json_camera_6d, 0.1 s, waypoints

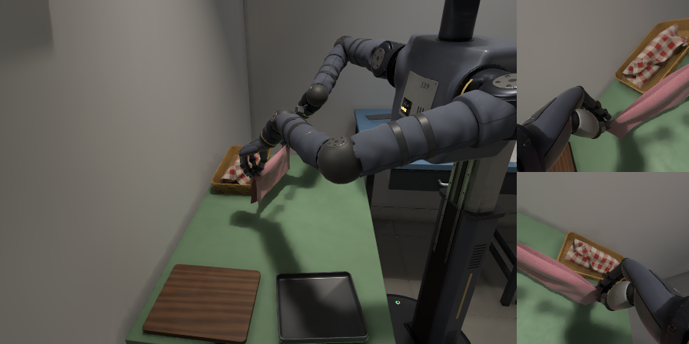R 101 -103 1298, 2 87 49, -88 -22 43, 0, tips 14 37 125, 21 50 125, 4 52 126, -13 47 122, -28 49 109. L -9 -3 1123, 2 87 50, 88 22 -42, 0, tips 15 -35 125, 22 -49 125, 4 -49 126, -13 -47 122, -28 -49 109. Camera 711, -5 -88 -48
{"right": {"position": [0.101, -0.103, 1.298], "rotation": [-0.482, 0.437, -0.759, -0.876, -0.224, 0.427], "gripper": 0.000, "thumb": [0.014, 0.037, 0.125], "index": [0.021, 0.050, 0.125], "middle": [0.004, 0.052, 0.126], "ring": [-0.013, 0.047, 0.122], "little": [-0.028, 0.049, 0.109]}, "left": {"position": [-0.009, -0.003, 1.123], "rotation": [0.480, -0.444, 0.757, 0.877, 0.224, -0.425], "gripper": 0.000, "thumb": [0.015, -0.035, 0.125], "index": [0.022, -0.049, 0.125], "middle": [0.004, -0.049, 0.126], "ring": [-0.013, -0.047, 0.122], "little": [-0.028, -0.049, 0.109]}}

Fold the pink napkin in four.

{"right": {"position": [0.069, -0.078, 1.255], "rotation": [-0.382, 0.455, -0.804, -0.924, -0.175, 0.340], "gripper": 0.000, "thumb": [0.016, 0.049, 0.120], "index": [0.020, 0.043, 0.123], "middle": [0.005, 0.048, 0.124], "ring": [-0.013, 0.047, 0.122], "little": [-0.028, 0.049, 0.109]}, "left": {"position": [-0.019, 0.026, 1.070], "rotation": [0.379, -0.462, 0.802, 0.925, 0.174, -0.337], "gripper": 0.000, "thumb": [0.016, -0.049, 0.120], "index": [0.021, -0.042, 0.123], "middle": [0.005, -0.045, 0.124], "ring": [-0.013, -0.048, 0.122], "little": [-0.028, -0.049, 0.109]}}
